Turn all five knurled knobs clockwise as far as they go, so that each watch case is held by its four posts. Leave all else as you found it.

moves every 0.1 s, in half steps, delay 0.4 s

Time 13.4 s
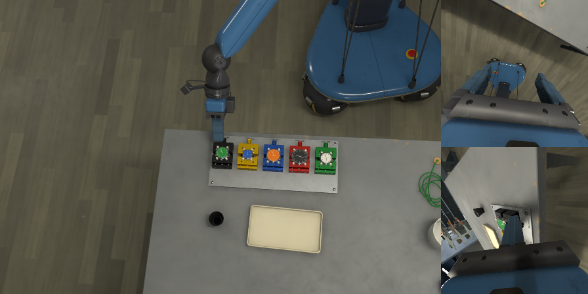C570 R462835375494574433507567574000e514753465 L618794404499600499401499486094e645760475

R490516499
R473512499
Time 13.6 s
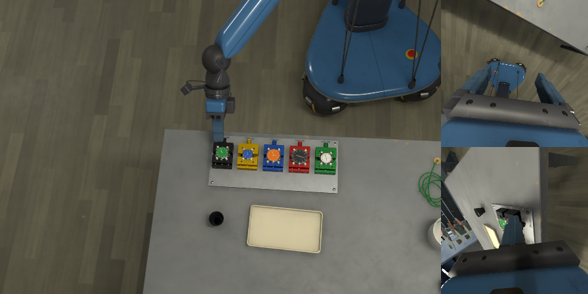C570 R464834375494574434507567574000e518757468 L617794403499600499401499486094e645760475

R466508501
R468508502
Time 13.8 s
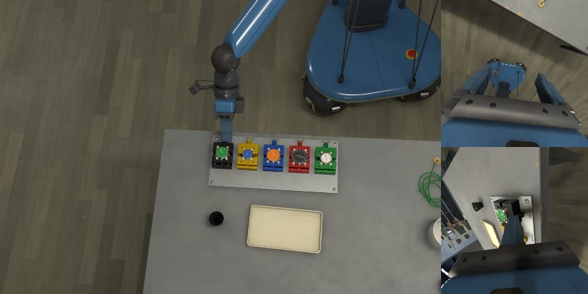C570 R469834375494574434507567574000e521759469 L618794404499600499401499486094e645760475

R479508500
hold
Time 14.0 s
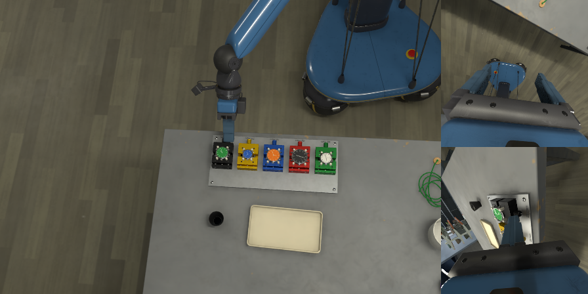C570 R469835375494574433507567574000e520758468 L619794404499600499401499486094e645760475

hold
hold
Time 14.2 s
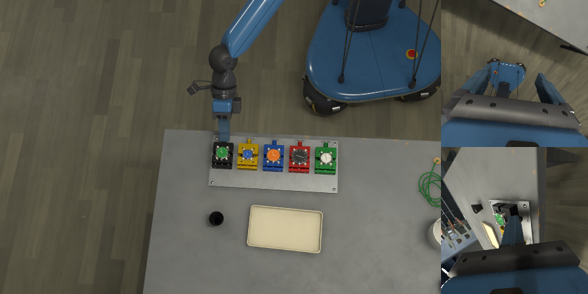C570 R466835375494574433507567574000e517756467 L618793404499600499401499486094e645760475

R489494501
R498484501
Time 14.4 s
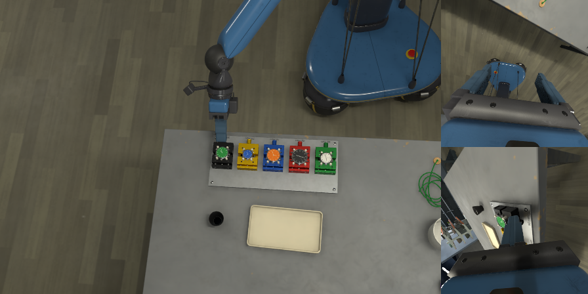C570 R465835375495574433507567574000e515754465 L619794404499600499401499486094e645760475

R542484497
R587488495
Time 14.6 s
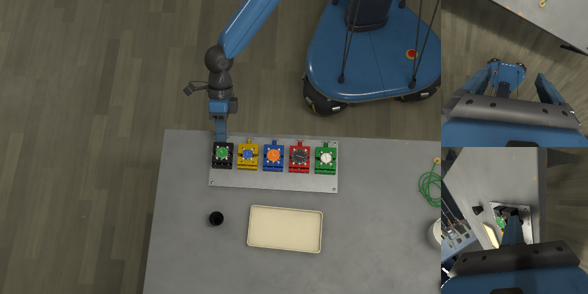C570 R465835375495574433507567574000e515754465 L619794404499600499401499486094e645760475

R608496493
R607502490
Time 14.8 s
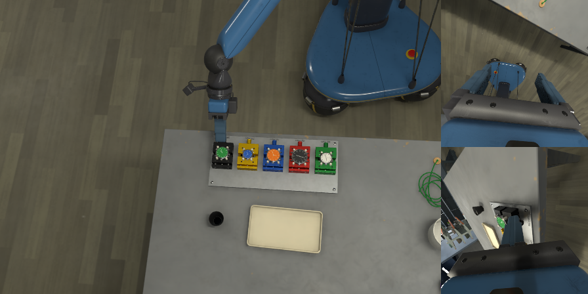C570 R464834375495574433507567574000e515754466 L618794404499600499401499486094e645760475

R571514493
R528522497
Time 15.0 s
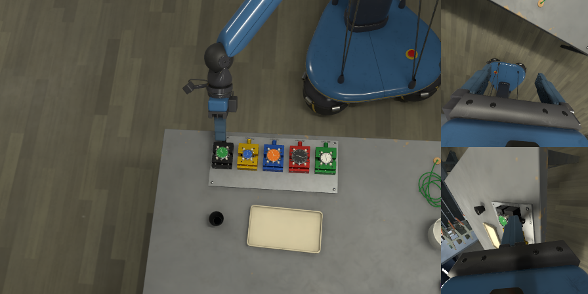C570 R467833375494574433507567574000e520759469 L617794403499600499401499486094e645760475

R488518499
R465510501
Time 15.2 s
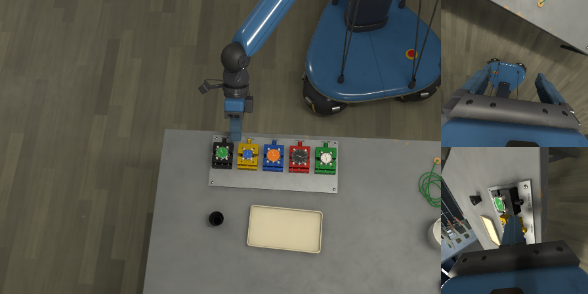C570 R478832374494575434507567574000e528764474 L617794403499600499401499486094e645760475

R448500502
R437498501
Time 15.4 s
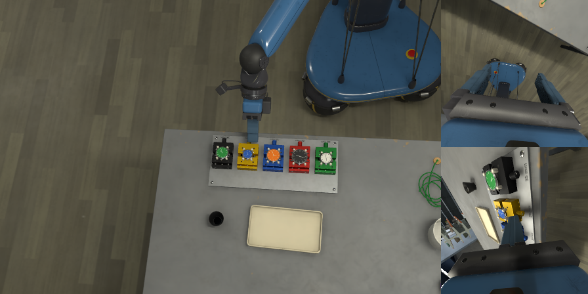C570 R487834373494575434507567574000e533767476 L618794404499600499401499486094e645760475

R463496500
R495488496
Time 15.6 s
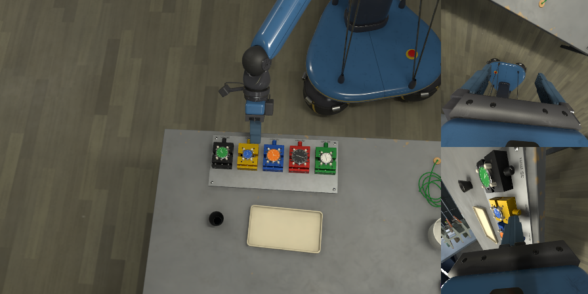C570 R488836373495575434507567574000e533766475 L618794404499600499401499486094e645760475

R528488495
R550492499
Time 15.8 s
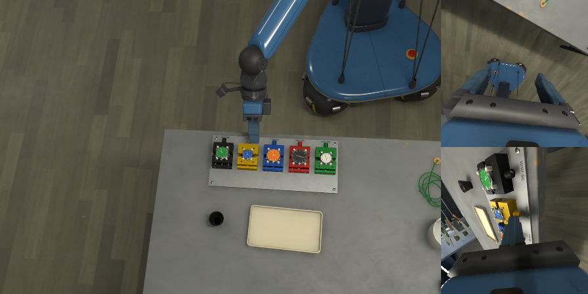C570 R485835373495574433506567574000e531765473 L620794404499600499401499486094e645760476

R546504500
R523514500
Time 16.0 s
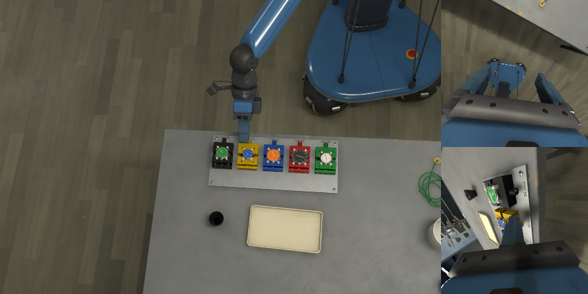C570 R480834374495574433507567574000e528764473 L618794404499600499401499486094e645760475

R490516499
R463512500
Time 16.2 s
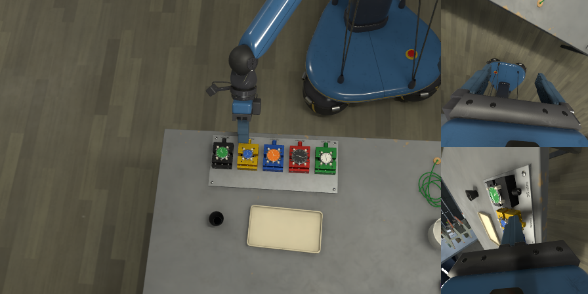C570 R481834373495575434507567574000e530765474 L616794403500600499401499486094e644760475

R449504503
R454502502
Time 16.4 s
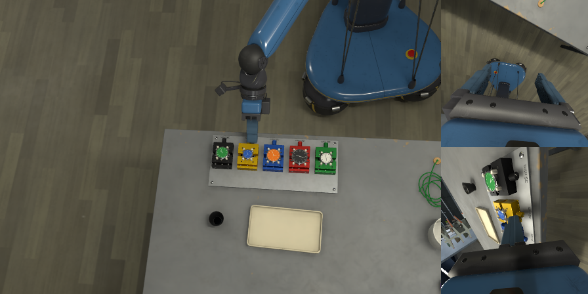C570 R487834373494574433507567574000e533767476 L618794404499600499401499486094e645760475

R477494500
R501486498
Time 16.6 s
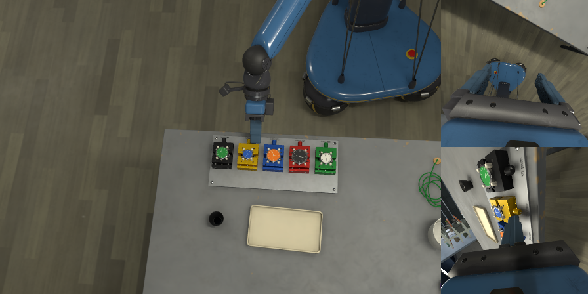C570 R488835373494574433507567574000e533766475 L619794404499600499401499486094e645760475

R530486498
R546494498
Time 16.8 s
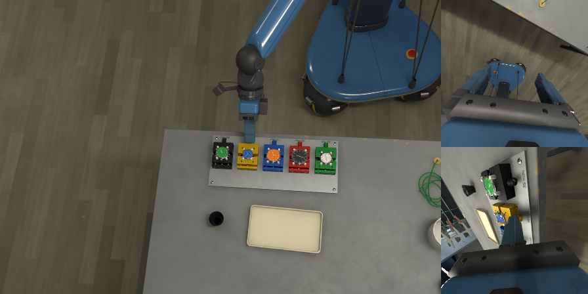C570 R483835374494574433507567574000e530765473 L618794404499600499401499486094e645760475

R535506499
R512518501
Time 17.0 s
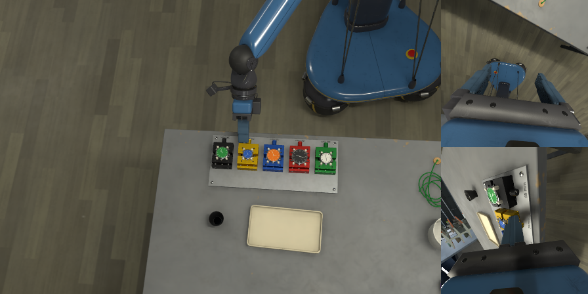C570 R480835374494574433507567574000e529764473 L618794404499600499401499486094e645760475

R490518499
R475510499
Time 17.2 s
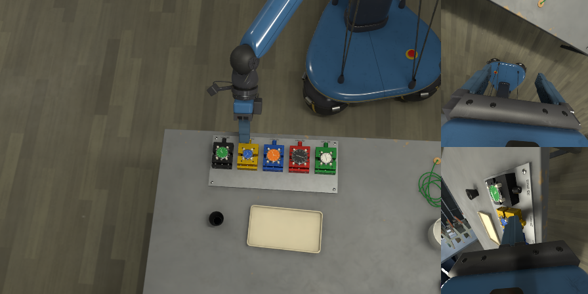C570 R482833373494574434507567574000e531765474 L617794403499600499401499486094e645760475

R469510500
R468508502
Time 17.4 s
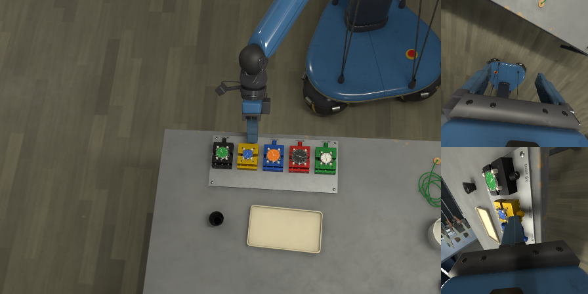C570 R487834373494574433507567574000e533766475 L618794404499600499401499486094e645760475

R473510501
hold
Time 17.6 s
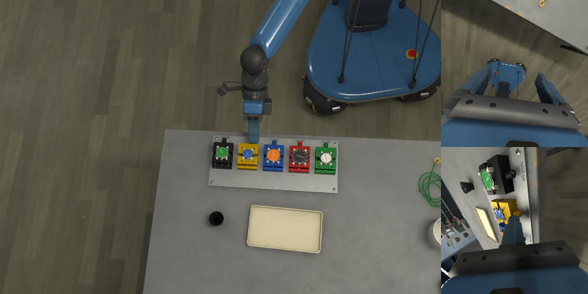C570 R486835373494574433507567574000e531765474 L618793404499600499401499486094e645760475

hold
hold
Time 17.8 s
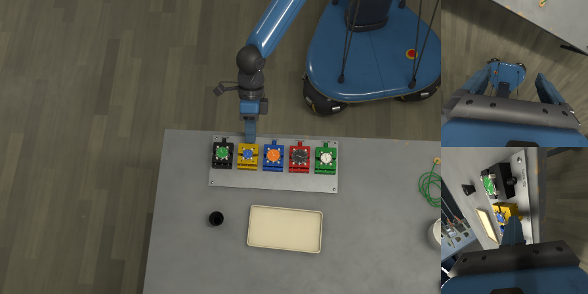C570 R484835373495574433507567574000e531765474 L618793404499600499401499486094e645760475

R491498502
R499486502
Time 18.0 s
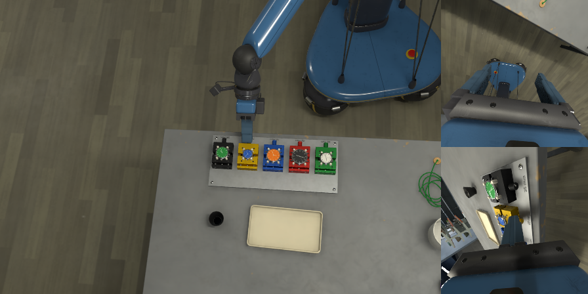C570 R482835374495574433507567574000e529764473 L619794404499600499401499486094e645760475

R540484499
R585488495
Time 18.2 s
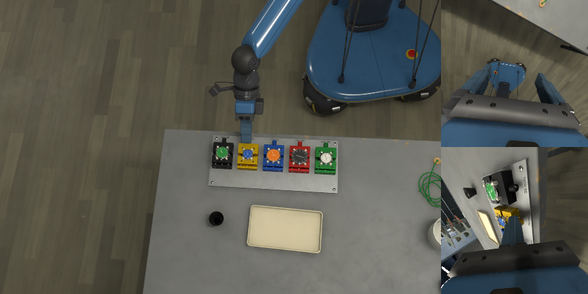C570 R482835373495574433507567574000e529764473 L618794404499600499401499486094e645760475

R608496493
R604504492
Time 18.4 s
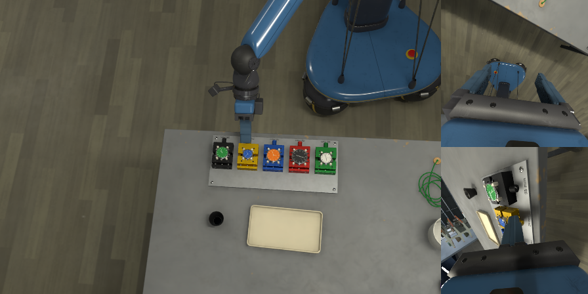C570 R481834374494574433507567574000e530765474 L618794404499600499401499486094e645760475

R569514492
R526520495
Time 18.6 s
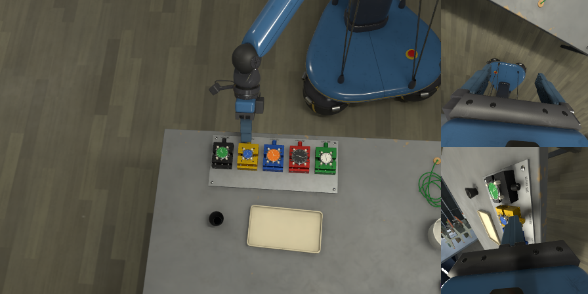C570 R484833373494574433507567574000e532766475 L617794403499600499401499486094e645760475

R490518499
R466510503
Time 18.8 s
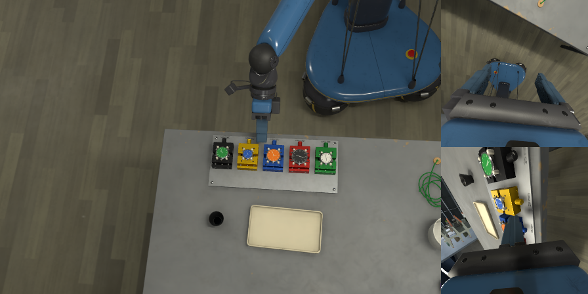C570 R499833372494574434507567574000e541770480 L618794404499600499401499486094e645760475

R451502503
R451502503
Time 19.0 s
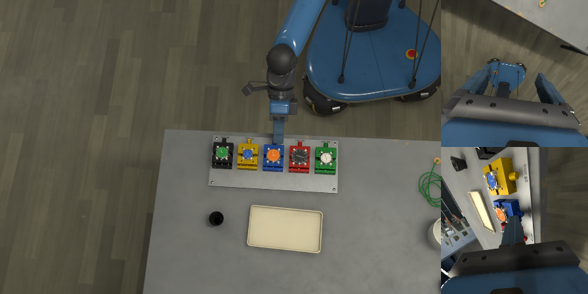C570 R505834372494574433507567574000e542770480 L618794404499600499401499486094e645760475

R472496503
R498488499
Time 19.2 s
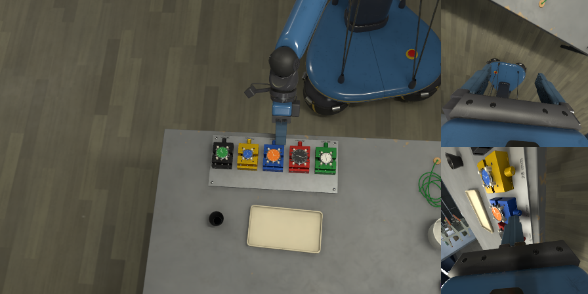C570 R505836371494574433507567574000e542770480 L618794404499600499401499486094e645760475

R526486497
R546494498
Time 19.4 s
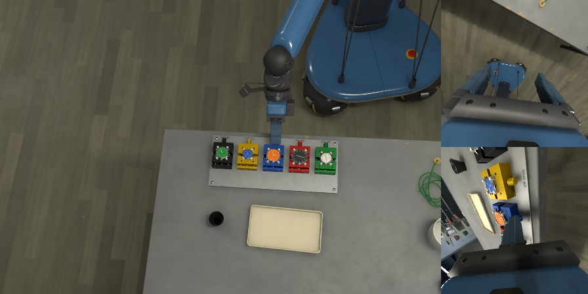C570 R501835372494574433506567574000e540769479 L619794404499600499401499486094e645760475

R542508499
R521516500
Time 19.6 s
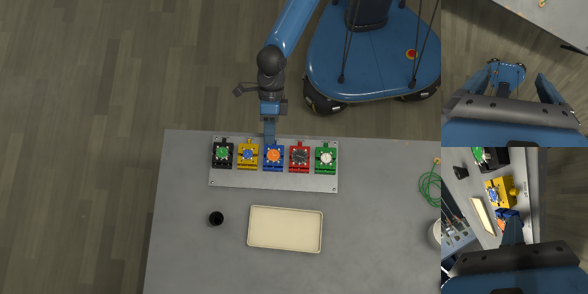C570 R497835372495574433507567574000e538769478 L618794404499600499401499486094e645760475

R491516502
R466510501
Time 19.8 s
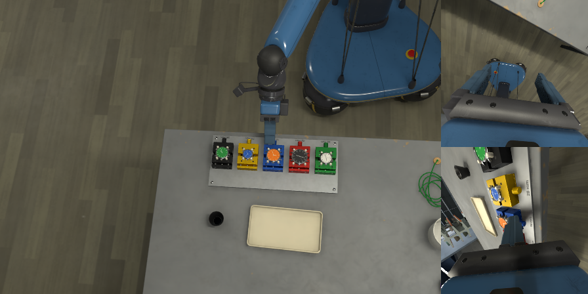C570 R499833372494574433507567574000e540770479 L617794403499600499401499486094e645760475

R451504503
R454504502
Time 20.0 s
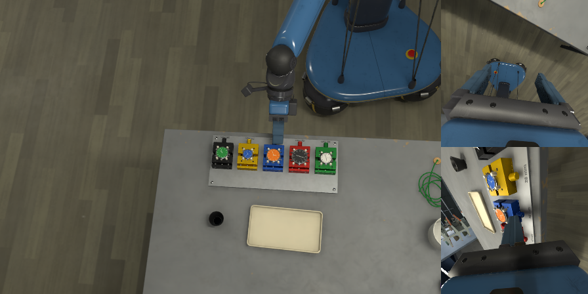C570 R504834372494574433507567574000e542770480 L618794404499600499401499486094e645760475

R473496501
R500488500
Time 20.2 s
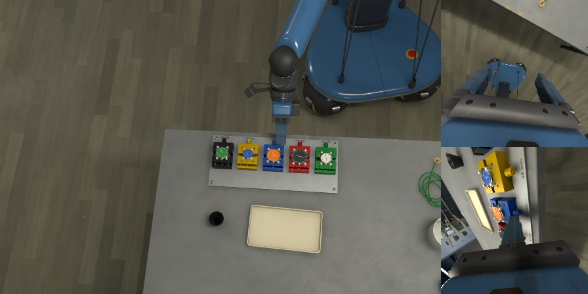C570 R505835372494574433507567574000e542770480 L618794404499600499401499486094e645760475

R528486497
R547494496
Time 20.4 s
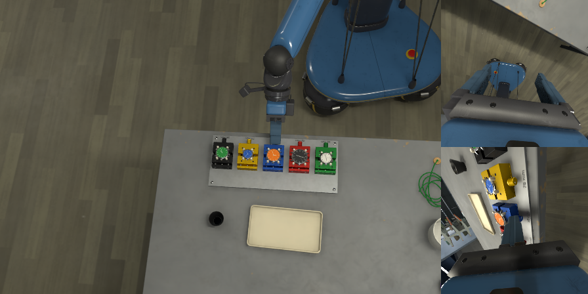C570 R499835372494574433507567574000e539769478 L618794404499600499401499486094e645760475

R535508499 L503498503
R510516501
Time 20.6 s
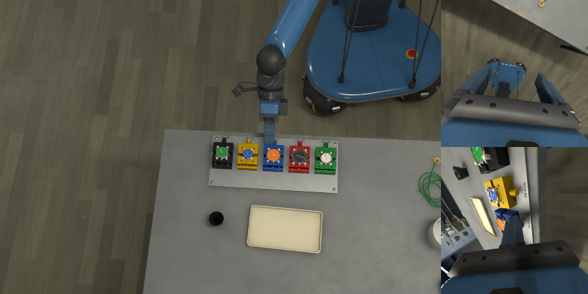C570 R497835372495574433507567574000e538769478 L618794404499600499401499486094e645760475

R489516501
R477510500
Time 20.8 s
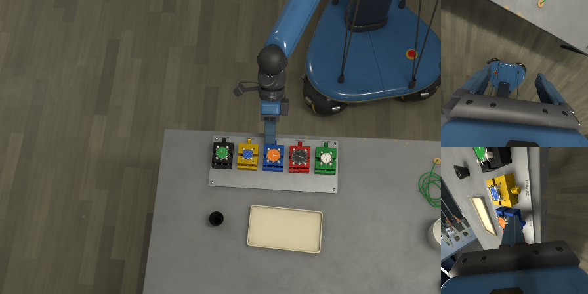C570 R499833372494574433507567574000e540770479 L617794403499600499401499486094e645760475

R469510500
R468510502
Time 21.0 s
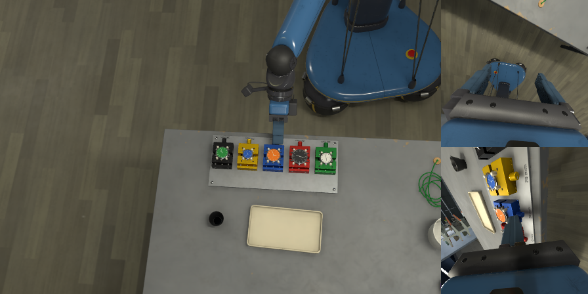C570 R504834372494574433507567574000e542770480 L618794404499600499401499486094e645760475

R477510500
hold
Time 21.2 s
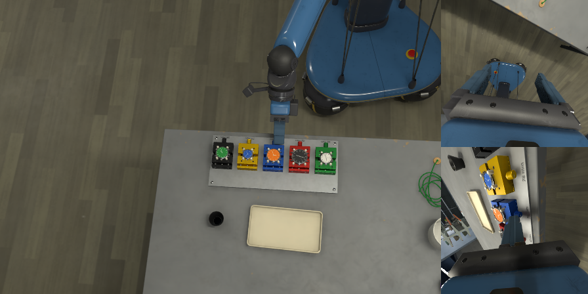C570 R504835372494574433507567574000e541770480 L618793404499600499401499486094e645760475

hold
hold
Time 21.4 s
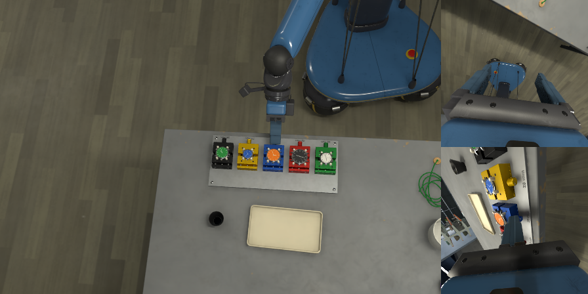C570 R501835372494574433507567574000e540769479 L618793404499600499401499486094e645760475

R489496501
R498484501
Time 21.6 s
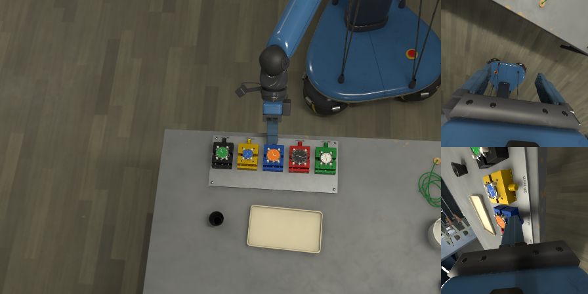C570 R500835372495574433507567574000e539769478 L619794404499600499401499486094e645760475

R540484499
R587486495
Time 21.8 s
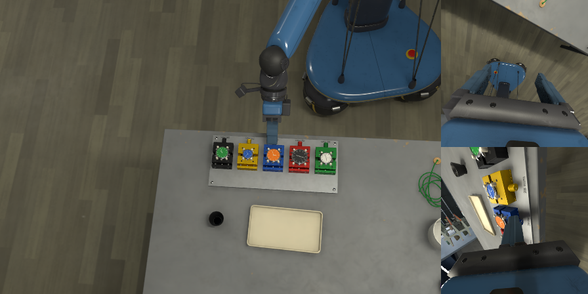C570 R500835372495574433507567574000e539769478 L619794404499600499401499486094e645760475

R606494492
R603504489
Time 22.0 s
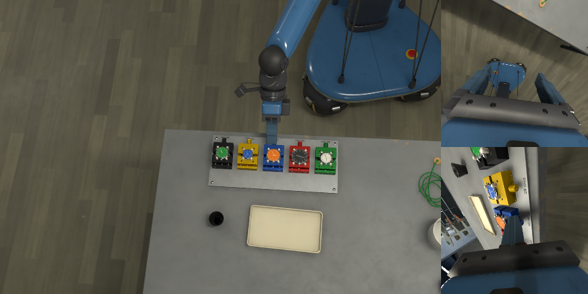C570 R499835372495574433507567574000e539769479 L618794404499600499401499486094e645760475

R569516492
R526522497
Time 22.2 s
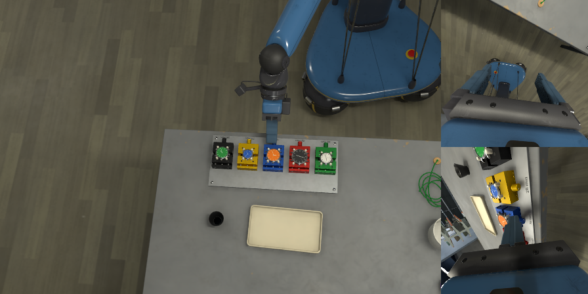C570 R502833372494574433507567574000e541770480 L617794403499600499401499486094e645760475

R487518501
R466508501
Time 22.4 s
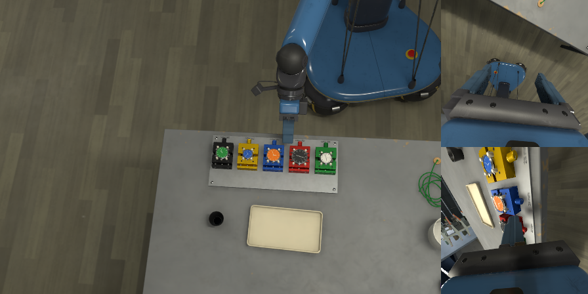C570 R513832371494574434507567574000e545772483 L617794404499600499401499486094e645760475

R451502503
R451502503502500501500
